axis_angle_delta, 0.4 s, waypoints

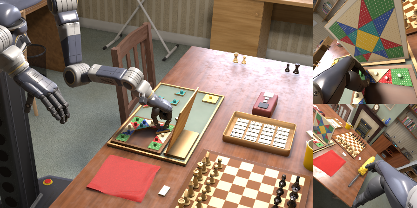R 324 -449 362, 0 0 -100, 100 0 0, 96, tips 15 -12 123, 21 106 124, 4 106 125, -13 107 122, -28 104 102. L 547 31 53, 0 0 -100, -92 -39 0, 1, tips 15 -34 124, 16 -57 125, 7 -44 66, -10 -41 59, -21 -40 54. Base. Camera 873 -1413 1024, -20 84 -51, 97 25 2

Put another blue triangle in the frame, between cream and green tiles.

right position: 0.0 0.0 -0.1; rotation: -0.64 -0.77 -0.03 0.1
left position: 0.0 0.2 -0.4; rotation: 0.57 -0.34 -0.75 0.8; gripper: 0.0; thumb: 0.1 -0.6 -0.2; index: 0.1 0.5 -0.2; middle: 0.0 0.0 0.0; ring: 0.0 0.1 0.0; little: 0.1 0.1 0.1
base: 0.0 0.0 0.0
